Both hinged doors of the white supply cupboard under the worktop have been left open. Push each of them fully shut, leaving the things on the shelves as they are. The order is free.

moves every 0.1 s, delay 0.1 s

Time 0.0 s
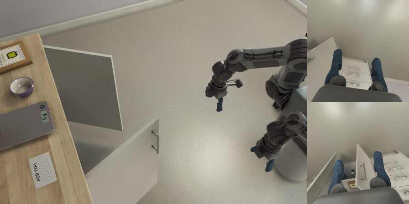C552 R564737435500600500541500409072e618655419 L599742371500600500541500409072e632666326

hold
B501498500
B502494500
B505487500
B508481500
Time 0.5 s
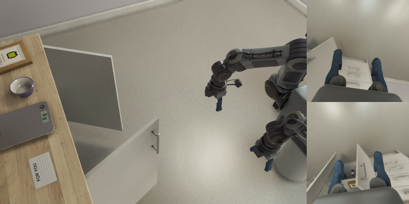C552 R563737436500600500541500409072e618655420 L598742372500600500541500409072e631666326

B510474500
B513468500
B515462500
B517457500
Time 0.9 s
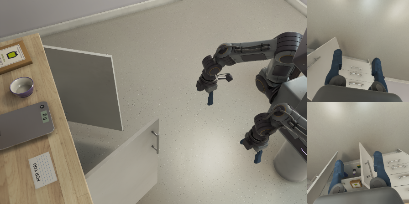C552 R554737445500600500541500409072e610655427 L589742381500600500541500409072e623666334

B519452500
B521448499
B522444499
B524440500
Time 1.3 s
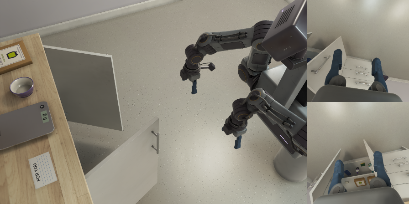C552 R538737461500600500540500409072e594655442 L573742397500600500541500409072e608666349

B525437500
B526434500
B527432500
B527431500
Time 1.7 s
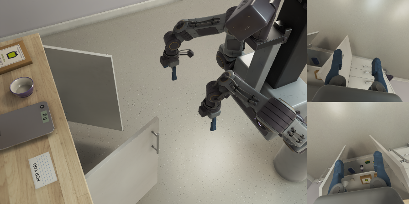C552 R517737481500600500540500409072e574655462 L552742417500600500541500409072e588666369

B527431499
B528431499
B528432500
B527433500
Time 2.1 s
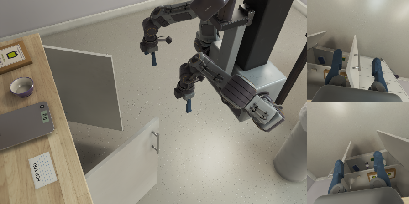C552 R494737504500600500540500408072e552655484 L530742440500600500541500409072e565666391

B526434500
B525436500
B524440500
B522444500
